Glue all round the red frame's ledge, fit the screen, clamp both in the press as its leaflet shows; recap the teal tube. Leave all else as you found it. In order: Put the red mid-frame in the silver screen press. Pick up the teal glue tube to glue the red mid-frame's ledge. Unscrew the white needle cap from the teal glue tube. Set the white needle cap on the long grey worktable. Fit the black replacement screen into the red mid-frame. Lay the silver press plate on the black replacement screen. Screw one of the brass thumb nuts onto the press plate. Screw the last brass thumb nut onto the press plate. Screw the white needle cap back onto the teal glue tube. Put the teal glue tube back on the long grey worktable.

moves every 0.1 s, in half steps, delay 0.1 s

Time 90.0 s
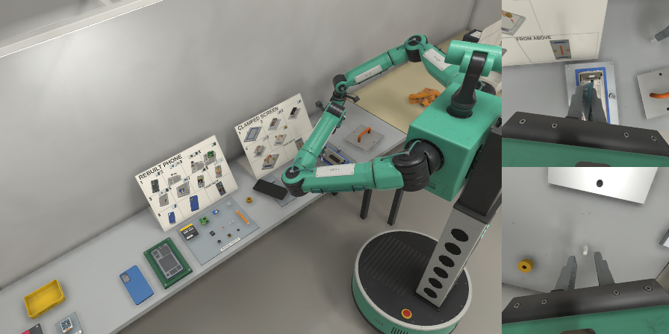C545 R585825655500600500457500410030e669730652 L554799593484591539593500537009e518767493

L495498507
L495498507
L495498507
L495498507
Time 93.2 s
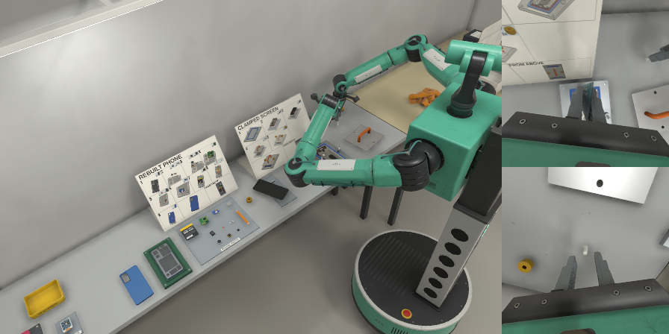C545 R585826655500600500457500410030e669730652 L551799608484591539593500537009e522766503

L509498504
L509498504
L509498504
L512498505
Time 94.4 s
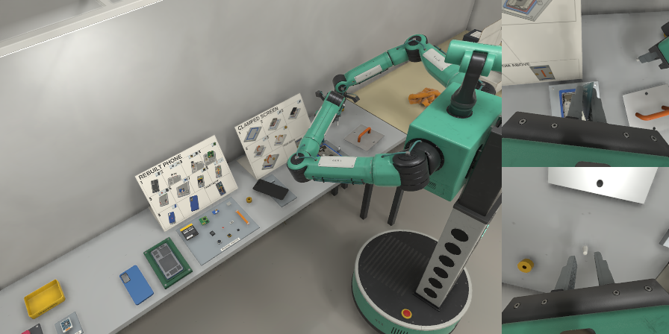C545 R585826655500600500457500410030e669730652 L557799613484591539593500537009e524766509

L509496504
L508498502
L510498501
L509498500
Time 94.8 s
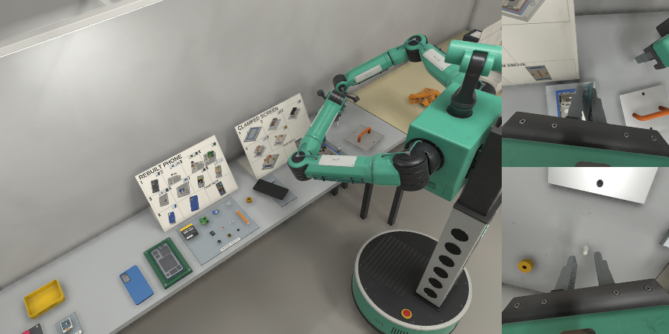C545 R585826655500600500457500410030e669730652 L559799614484591539593500537009e525766511

L510496497
L510496494
L509498492
L507498492
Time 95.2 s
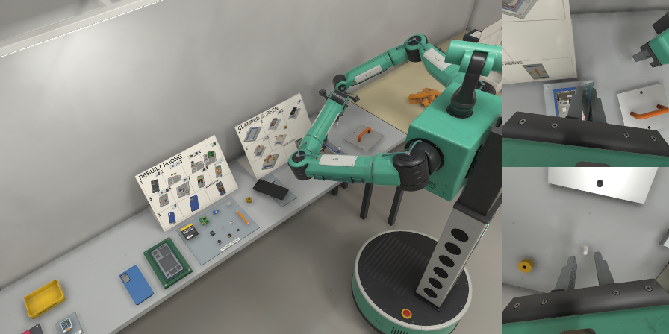C545 R585826655500600500457500410030e669730652 L561799614484591539593500537009e526766512

L506498490
L508498489
L509498488
L508498486
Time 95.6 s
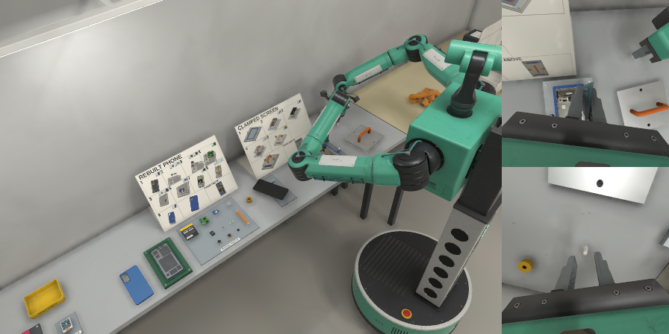C545 R585826655500600500457500410030e669730652 L563799612484591539593500537009e526767512

L507498487
L508498489
L508496489
L508498489
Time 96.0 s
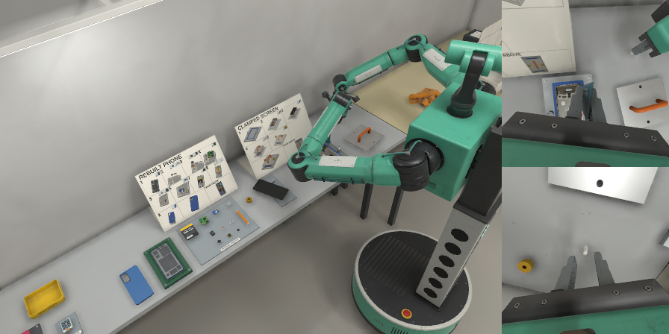C545 R585826655500600500457500410030e669730652 L564799610484591539593500537009e525767511

L507498487
L507498487
L508498489
L508498489
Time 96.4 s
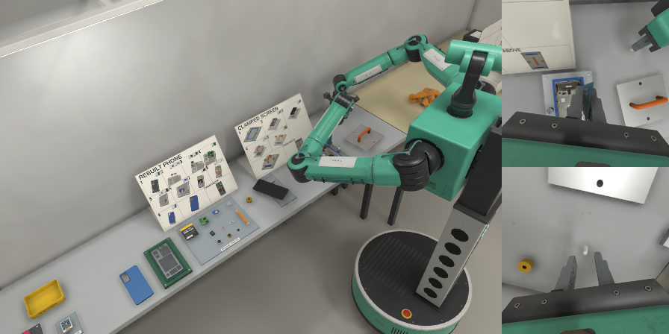C545 R585826655500600500457500410030e669730652 L565799608484591539593500537009e525767510

L508498489e501508497
L509498488e501508497
L509496488e501508497
L508496489e500504496
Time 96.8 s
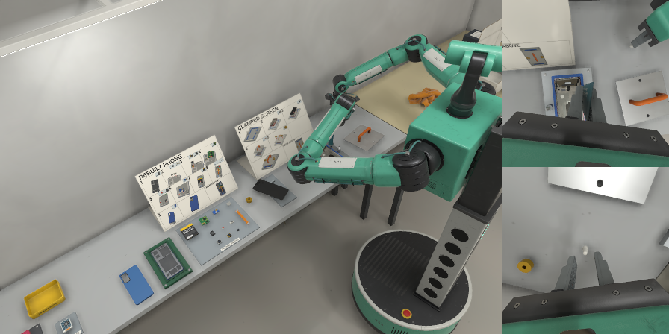C545 R585826655500600500457500410030e669730652 L567799606484591539593500537009e525768509

L508498489
L508498489
L508498489
L508498489
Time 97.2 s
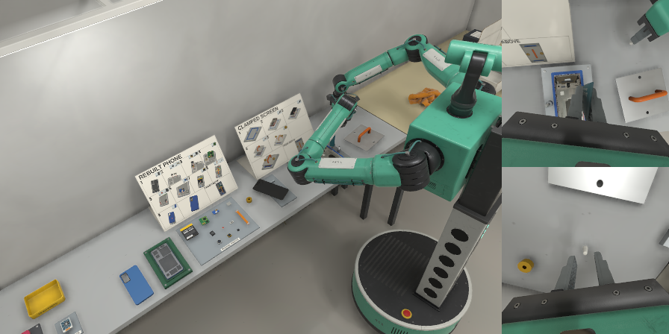C545 R585826655500600500457500410030e669730652 L568799604484591539593500537009e525769508

L509498488
L508498486
L507498487
L508498489
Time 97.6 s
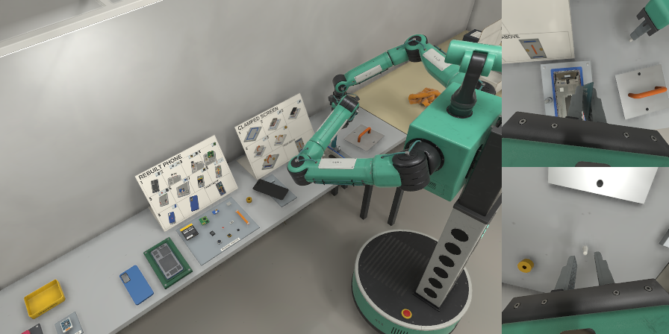C545 R585826655500600500457500410030e669730652 L570799602484591539593500537009e525769508

L508498489
L508498489
L508498489
L508498489
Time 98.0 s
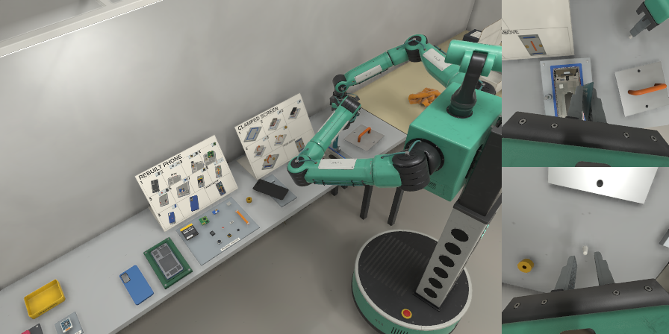C545 R585826655500600500457500410030e669730652 L572799600484591539593500537009e524769507

L507498487
L507498487
L508498489
L508496489
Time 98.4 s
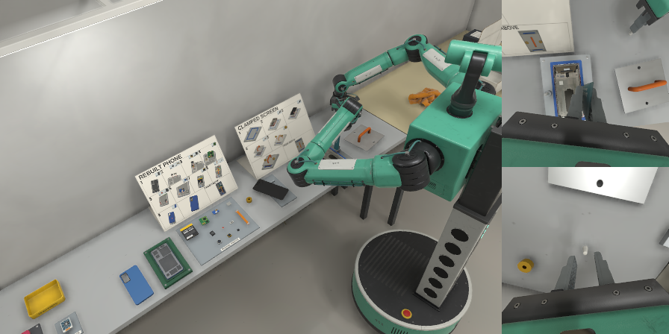C545 R585825655500600500457500410030e669730652 L573799598484591539593500537009e524770506

L508496489
L509498488
L509498488
L508498489
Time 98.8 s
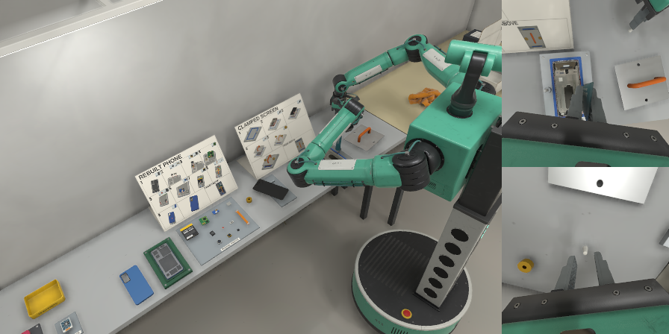C545 R585826655500600500457500410030e669730652 L574799596484591539593500537009e524770506

L508498489
L508498489
L508498489
L509498488
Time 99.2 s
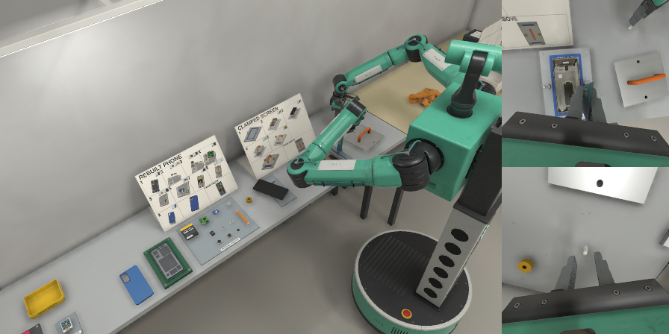C545 R585826655500600500457500410030e669730652 L576799594484591539593500537009e524770505

L509498488
L508498489
L508498489
L508498489
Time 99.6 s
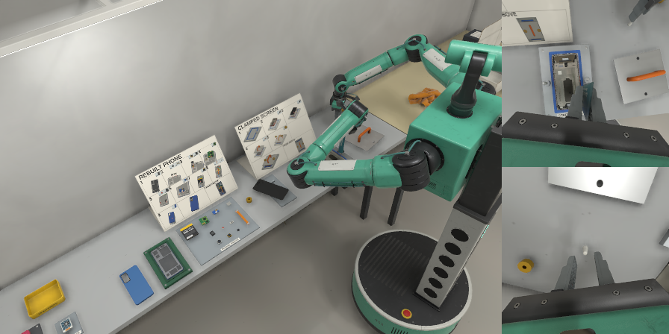C545 R585825655500600500457500410030e669730652 L577799592484591539593500537009e524770505

L508498489
L508498489
L509498488
L508498486e503510496
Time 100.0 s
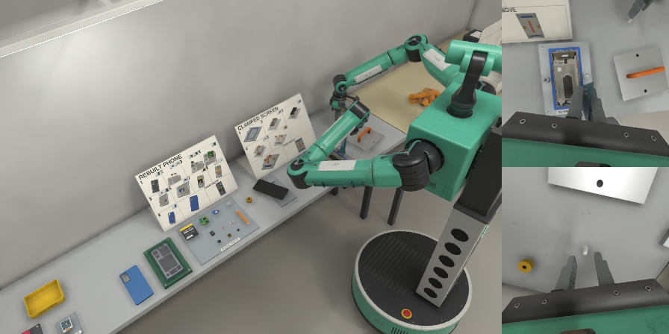C545 R585825655500600500457500410030e669730652 L579799590484591539593500537009e524771505

L507498487
L508498489
L508496489
L508496489
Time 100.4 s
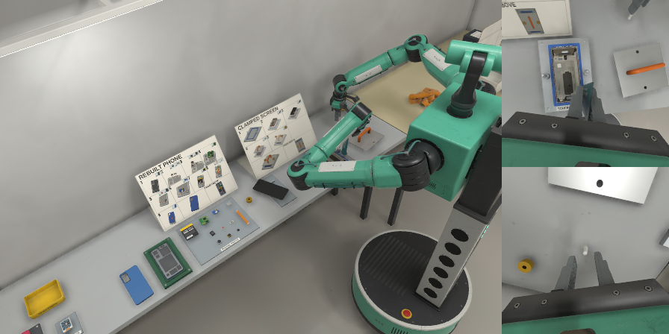C545 R585825655500600500457500410030e669730652 L580799588484591539593500537009e524772504

L508498489
L508498489
L508498489
L508498489
